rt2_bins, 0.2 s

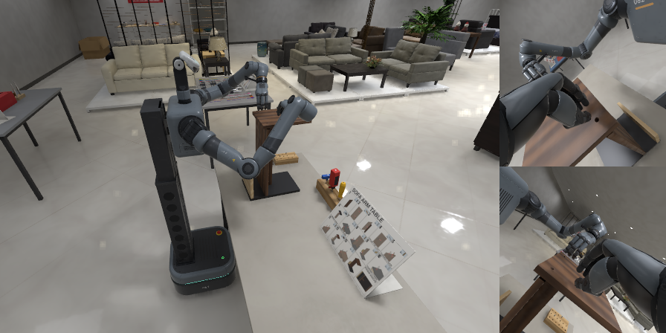R 526 -109 1283, -7 60 -80, -17 78 60, 11, tips 16 33 123, 25 60 125, 6 60 124, -14 61 121. L 460 87 1262, -3 -12 -99, 15 98 -12, 11, tips 17 -33 124, 25 -60 125, 6 -60 125, -14 -60 121. Base. Camera 111 -1286 1799, 17 81 -56, 98 -21 -1

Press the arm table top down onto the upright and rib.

0 117 137 124 99 125 128 227 128 128 128 128 128 128 128 128 128 128 128 128 127 137 127 128 128 128 225 128 128 128 128 128 128 128 128 128 128 128 128 128 128 128
